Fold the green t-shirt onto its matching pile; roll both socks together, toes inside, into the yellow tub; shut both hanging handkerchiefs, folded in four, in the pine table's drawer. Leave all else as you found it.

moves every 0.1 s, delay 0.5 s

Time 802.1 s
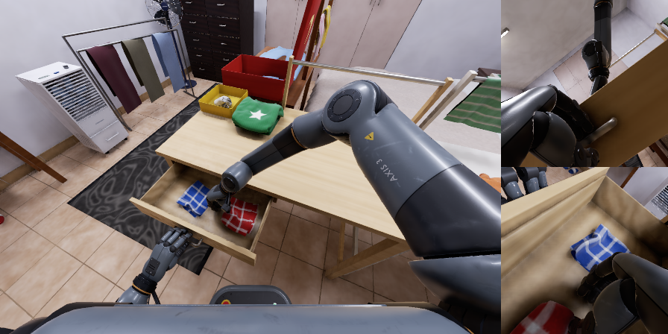C550 R474655332516598488409519536034t517522624i526572624m506572624r485572621e548541317 L447651301536558574476582447022t517473624i525434625m506434625r486434621e432596183 E500550

R499487500
R499486501
R500486501
R502486500500500501500e501485498
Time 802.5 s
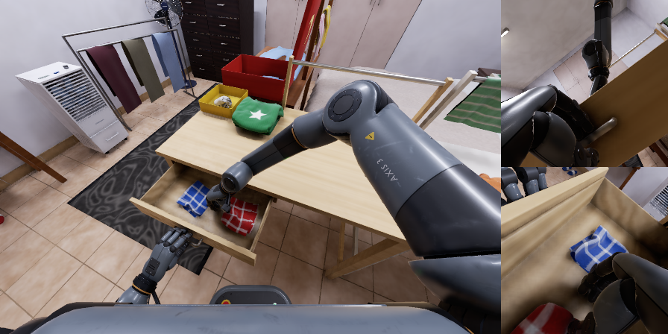C550 R473655332515598488409519536036t517521624i526573624m506573624r485573621e548541317 L447651301536558574476582447022t517473624i525434625m506434625r486434621e432596183 E500550

R505487499e504485498
R508487498e509486498
R512486498500500501500e513486498
R515484498e518486498
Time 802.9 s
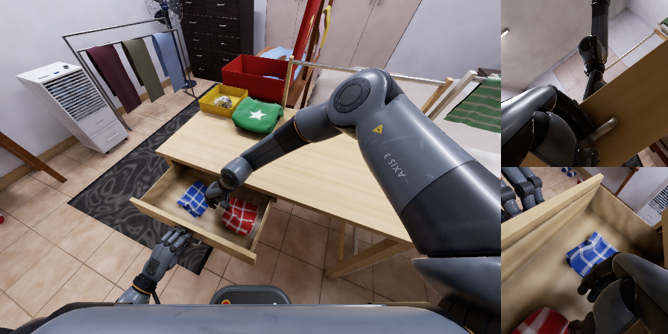C550 R473649332515598488409519536036t517521624i526573624m506573624r485573621e549536317 L447651301536557574476582448022t517473624i525434625m506434625r486434621e432596183 E500550

R517484496e519486497
R519484496500500500500e520486496
R520485496500500501500i500499500
R520485496
